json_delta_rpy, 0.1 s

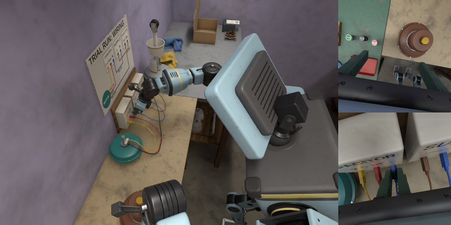R 713 -301 83, 47 0 -88, 1 -100 1, 13. L 452 295 299, 25 0 -97, -1 -100 -1, 110. Base. Camera 346 452 922, 16 -67 -72, -98 -22 -2

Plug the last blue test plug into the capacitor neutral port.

{"right": {"position": {"x": 1.1, "y": 0.3, "z": 0.0}, "grip": 0.00}}
